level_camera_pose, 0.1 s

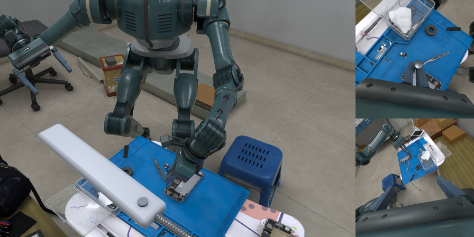R -378 441 753, 67 60 -43, -67 24 -70, 110. L -15 632 537, -49 87 10, 20 0 98, 9. Camera 1196, 1 61 79, 100 -2 0
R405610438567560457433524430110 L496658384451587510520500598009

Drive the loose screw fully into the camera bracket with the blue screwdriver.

L496658384452587512527501596000
